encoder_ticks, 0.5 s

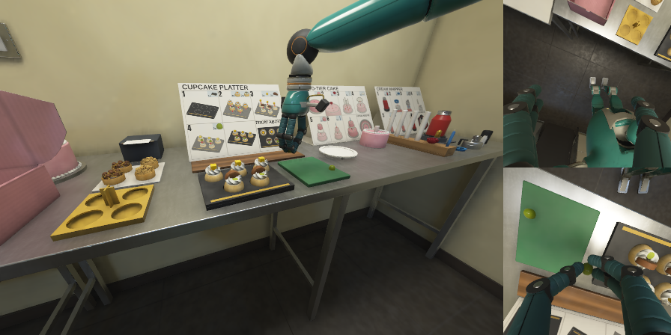R joints 83 88 -82 93 99 -73 -72, 464 -443 89, 1 0 -100, -8 100 0, 7, tips 0 -13 145, 12 9 145, -12 14 146. L joints 118 73 -60 101 -58 115 -25, 382 215 412, -1 -1 -100, 0 -100 1, 126, tips 0 75 145, 12 -74 147, -12 -74 147. Torso joints 468. Base. Head -39 24. Camera 179 -59 232, 71 -58 -41, -63 -77 0
2991,3054,1113,3109,3174,1213,1224,7,0,-13,145,12,9,145,-12,14,146,3389,2877,1370,3195,1385,3358,1760,126,0,75,145,12,-74,147,-12,-74,147,468,0,0,2048,1600,2322

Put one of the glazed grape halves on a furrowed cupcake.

3053,2950,1112,3205,3141,1182,1426,0,0,-10,144,12,9,145,-12,9,145,3384,2876,1368,3195,1383,3354,1757,126,0,75,145,12,-74,147,-12,-74,147,469,0,0,2048,1601,2321
